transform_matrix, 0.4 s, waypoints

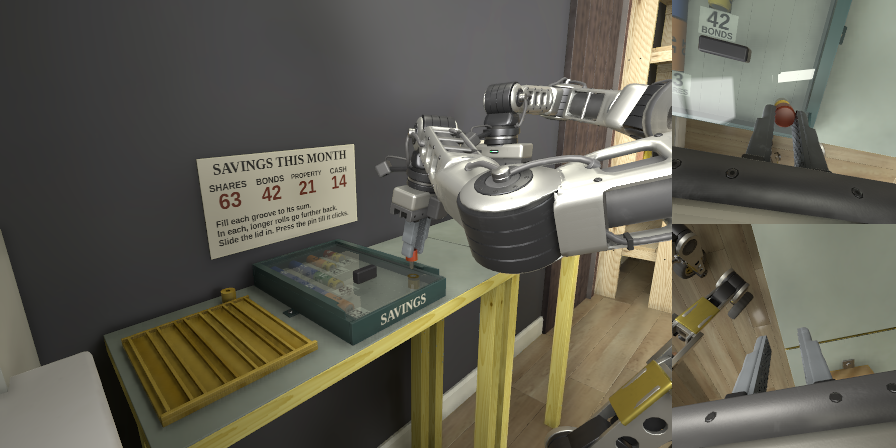R 306 -255 952, 0 1 -100, 84 -54 -1, 30. L 462 -73 899, 18 -12 -98, -53 -85 0, 19. Base. Camera 385 593 1125, 31 -92 -25, -95 -31 -5
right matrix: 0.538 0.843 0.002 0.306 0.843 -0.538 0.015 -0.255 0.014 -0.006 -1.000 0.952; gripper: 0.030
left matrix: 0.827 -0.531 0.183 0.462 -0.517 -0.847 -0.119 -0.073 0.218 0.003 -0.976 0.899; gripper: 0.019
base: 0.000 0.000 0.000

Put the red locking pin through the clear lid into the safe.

right matrix: 0.542 0.840 -0.005 0.290 0.840 -0.542 0.003 -0.269 0.000 -0.006 -1.000 0.954
left matrix: 0.821 -0.540 0.185 0.463 -0.525 -0.841 -0.128 -0.072 0.225 0.008 -0.974 0.899; gripper: 0.000
base: 0.000 0.000 0.001
